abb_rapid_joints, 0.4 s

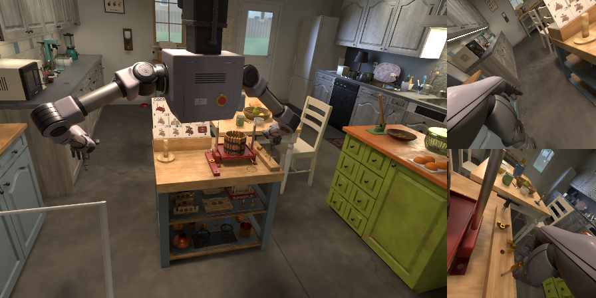R joints -21 49 76 21 -31 52, 332 -671 871, 0 0 -100, 77 -64 0, 11, tips 15 32 125, 21 57 126, 5 60 126, -11 40 66, -27 38 59. L joints -48 67 111 12 -24 56, 331 482 951, 0 0 -100, -100 0 0, 96, tips 15 12 123, 26 -105 124, 5 -106 125, -16 -106 122, -40 -102 103. Torso joints 604. Base. Camera -1023 405 1653, 80 -41 -43, -43 -90 7
T_ROB_R: MoveAbsJ [-21.0,49.1,76.1,21.3,-30.8,51.6], vmax, fine, tool0;
T_ROB_R: g_MoveTo 11.4;
T_ROB_R: Set_thumb [14.7,32.3,124.6];
T_ROB_R: Set_index [21.3,57.0,125.6];
T_ROB_R: Set_middle [5.0,60.4,125.5];
T_ROB_R: Set_ring [-11.3,40.0,65.9];
T_ROB_R: Set_little [-27.1,37.8,59.2];
T_ROB_L: MoveAbsJ [-48.0,67.2,111.3,11.6,-23.6,56.4], vmax, fine, tool0;
T_ROB_L: g_MoveTo 96.0;
T_ROB_L: Set_thumb [15.0,12.0,123.1];
T_ROB_L: Set_index [25.9,-105.4,124.4];
T_ROB_L: Set_middle [5.0,-106.2,125.3];
T_ROB_L: Set_ring [-16.1,-106.3,121.7];
T_ROB_L: Set_little [-39.7,-102.0,103.2];
Set_torso [604.0];
Set_base [0.0,0.0,0.0];

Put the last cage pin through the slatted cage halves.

T_ROB_R: MoveAbsJ [-21.8,49.8,76.9,21.3,-31.0,52.5], vmax, fine, tool0;
T_ROB_R: g_MoveTo 0.0;
T_ROB_R: Set_thumb [15.7,44.2,121.7];
T_ROB_R: Set_index [21.2,53.2,123.6];
T_ROB_R: Set_middle [5.0,54.2,123.1];
T_ROB_R: Set_ring [-11.3,40.0,62.9];
T_ROB_R: Set_little [-27.1,37.8,57.2];
T_ROB_L: MoveAbsJ [-47.9,67.1,111.3,11.8,-23.7,56.2], vmax, fine, tool0;
Set_base [-0.1,0.1,0.0];
